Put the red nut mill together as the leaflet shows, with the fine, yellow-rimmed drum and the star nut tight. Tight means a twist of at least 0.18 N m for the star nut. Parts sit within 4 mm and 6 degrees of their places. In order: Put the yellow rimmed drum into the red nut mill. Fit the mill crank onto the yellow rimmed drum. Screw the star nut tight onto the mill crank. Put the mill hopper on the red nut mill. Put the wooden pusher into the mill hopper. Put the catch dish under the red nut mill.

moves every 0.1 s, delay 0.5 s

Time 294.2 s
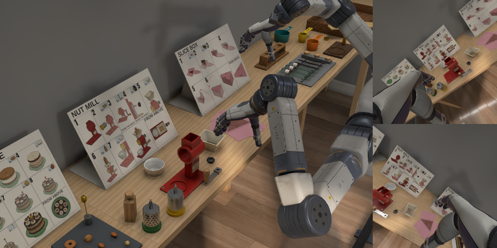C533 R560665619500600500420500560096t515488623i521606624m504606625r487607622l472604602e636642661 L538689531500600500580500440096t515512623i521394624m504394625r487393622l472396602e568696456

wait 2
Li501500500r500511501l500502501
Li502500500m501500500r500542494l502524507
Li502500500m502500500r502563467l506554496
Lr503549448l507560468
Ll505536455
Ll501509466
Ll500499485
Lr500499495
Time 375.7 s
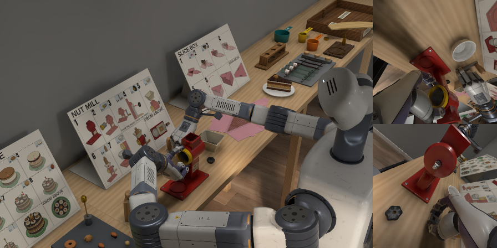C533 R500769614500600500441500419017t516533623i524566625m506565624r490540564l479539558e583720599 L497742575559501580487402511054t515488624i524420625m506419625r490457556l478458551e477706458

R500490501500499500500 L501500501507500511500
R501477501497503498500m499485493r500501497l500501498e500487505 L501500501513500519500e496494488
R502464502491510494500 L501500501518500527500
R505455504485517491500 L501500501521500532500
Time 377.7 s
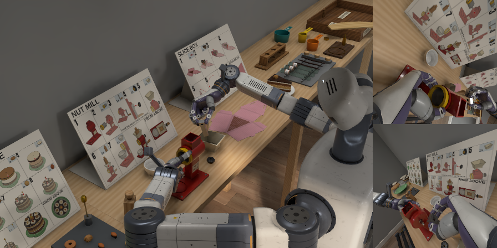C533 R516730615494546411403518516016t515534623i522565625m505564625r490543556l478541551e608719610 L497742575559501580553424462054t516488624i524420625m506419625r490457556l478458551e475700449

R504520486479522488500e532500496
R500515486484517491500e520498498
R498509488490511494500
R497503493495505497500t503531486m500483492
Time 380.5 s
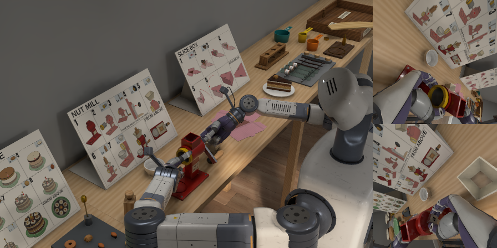C533 R515742599443507418450576542016t514533623i523563625m507564624r490543556l478541551e636723609 L497742575559501581553424462054t514488624i524420625m506419625r490457556l478458551e475700449

R497500495t507530487i499485495
R496501493500500500500
hold
R498500497
hold
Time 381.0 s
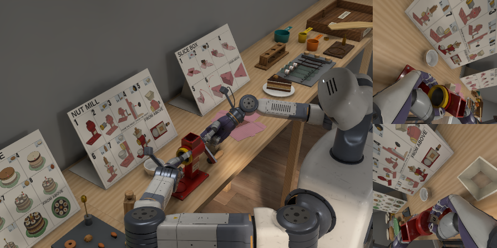C533 R515741599443507418450576542016t514533624i523563625m506564624r490543556l478541551e636723609 L497742575559501581553424463054t514488624i524420625m506419625r490457556l478458551e475700449

hold
Rt504516495i498492498m500492497
Rt501500500i500499500m500499500
Rt500498500i500502500m500502500 Lt501468494
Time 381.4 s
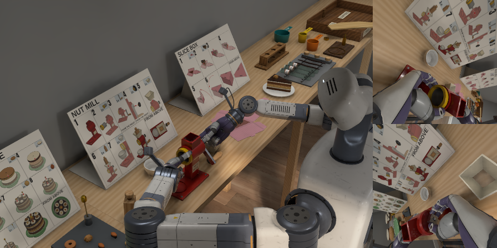C533 R514742597443507418450576542016t514533624i524563625m506564624r490543556l478541551e636724609 L497742575559501581553424463054t514488624i524420625m506419625r490457556l478458551e475700449

R500500500t500496500i500504500m500504500
R506500507t501489500i500510500m500510500r500499502l500499502
R512500516501499500500t502487500i500508500m500510500r501497503l500499504
R518501526504496502500t501492500m500504500r500499505l500499503 Lt502467493
R521503531508492505500t501498500m500499500r500499503l501498503 L501501501499500499500
R519507529514485510500r500500502l501498503 L501501501495500494500t502466492i498517497m500517496
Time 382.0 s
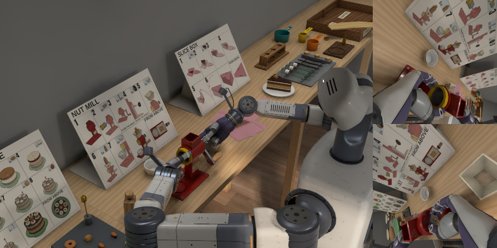C533 R513742597443507418450576542019t513531624i524564625m506566625r490543556l478541551e635724609 L497742575559501581553424462054t514488624i524420625m506419625r490457556l478458551e475700449

R514510524519479513500r500500502l501499503 L500501502491500488500t502465492
R509513519522475515500r500500502 L500501502485499479500
R507513515524474515500r500500502l500500502 L501501501480499473500t504466492
R506512511525473515500r500500502e475501501 L501501501478500469500
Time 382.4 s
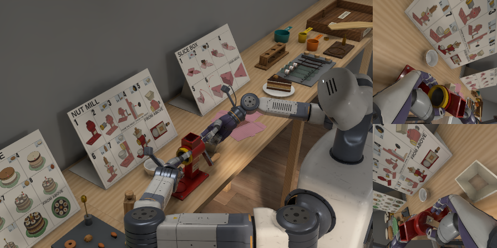C533 R517742603445509417448574542040t515519624i524573625m506576625r490541559l478540554e638723609 L497742575559501581553424462054t514488624i524420625m506419625r490457556l478458551e475700449

R505510509525473515500r500500502e476497502 L501501501478500469500
R503508506524473515500r500500502 L501500501478500468500t505467493
R502507502524474514500l501501501 L502500500477500469500e504501523
R500505499524474514500 L502500500478500469500
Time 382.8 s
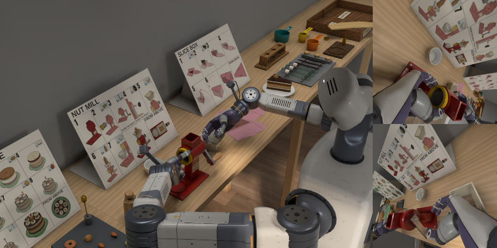C533 R525746612465523409427554542039t515519624i524573625m506574625r490541563l479539558e634726609 L497742575559501581541413472054t513488624i524420625m507419625r490457556l478458551e475700450

R499503497524473514500 L501499501478500469500
R498502494524473514500 L501499501478500468500t505468494i498515498m499516497e510514529
R497500491524473514500 L501500501478500469500e513521530
R497498489524473514500 L501500501478500469500e516524531
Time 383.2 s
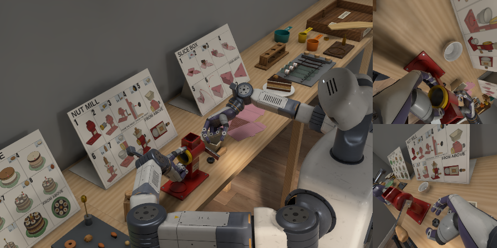C533 R528751616492550414406525523039t515519624i524573625m506574625r490541565l478538559e624726609 L497742576559501581500400501054t513488624i524420625m507419625r490457556l478458551e476703455

R496497487524472513500 L501500501479500469500
R494498485523473513500 L501500501482500474500
R493499483522473513500 L501500501487500481500
R494502484520475512500 L501500501493500490500
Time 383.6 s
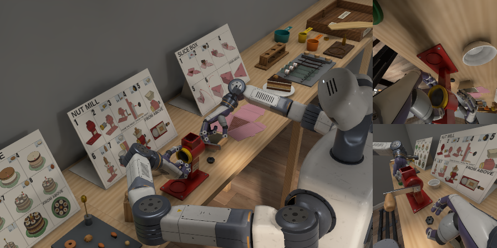C533 R528754616508576436400503491039t515519624i524573625m506574625r490541566l479539560e617725609 L497742575559502581460414531054t513488624i524420625m507419625r490457556l478458551e479706465

R495506486517478511500
R497509491512484508500
R499510496507490504500 L501500501500500499500
R500506499504495502500 Lt506468493m500516496
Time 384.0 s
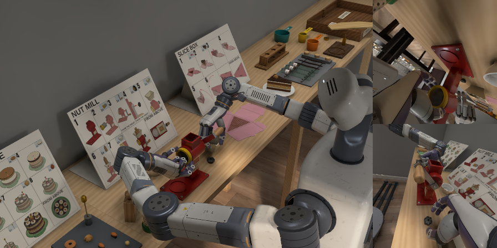C533 R527754612511595470412495453039t515519624i524573625m506574625r490541566l479539560e615723609 L497742575559502581432448551054t514488624i524420625m506419626r490457556l478458551e485713476

R500503500
hold
Lt504466492i498517497
hold
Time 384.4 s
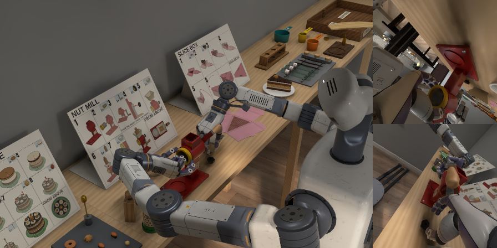C533 R524756607502600497431499428039t515519624i524573625m506574625r490541566l479539560e614724609 L497742575559502580428457554054t514488624i524420625m506419626r490457556l478458551e487714479

hold
R500502500500507500500
R500504501500514500500e514500502
R501510502500523500500 Lt504467493
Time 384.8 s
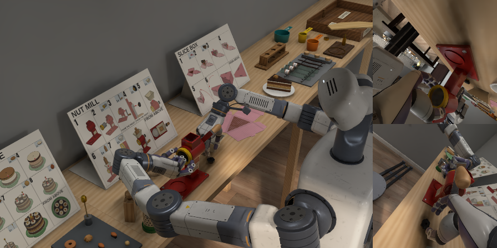C533 R524758607500600501434500425039t515519624i524573625m506574625r490541566l479539560e614724609 L497742575559501580428457554054t516488624i524420625m507419626r490457556l478458551e487714479

R500515502499529500500
R500521501499525501500 Lt503468493i498516497
R500522501500516501500 Li498516498
R500518500 Lt503469494
R500512500500503500500 Lm500515497
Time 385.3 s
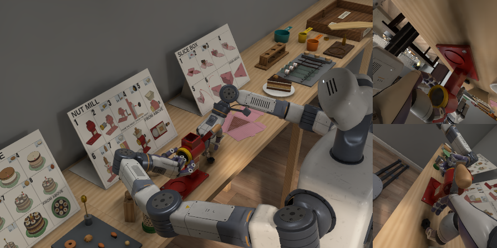C533 R524758607500600501428501431039t515519624i524573625m506574625r490541566l479539560e616725609 L497742575559501580428457554054t515488624i524420625m507419626r490457556l478458551e487714479

R500506500
hold
hold
Rt500505500i500495500m500495500
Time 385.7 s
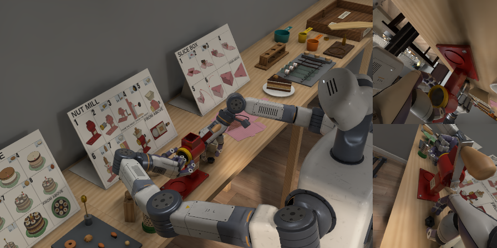C533 R524766608500600500409500458039t515519624i524573625m506574625r490541566l479539560e624727608 L497742575559501581428457554054t515488624i524420625m507419626r490457556l478458551e487714479

Rt500511500i500489500m500488500
Rt500511500i500489500m500488500
Rt500509500i500495500m500495500
Rt500505498i499498499m500497498l500500499
Rt502519493i498492497m500490495r500500498l500500498
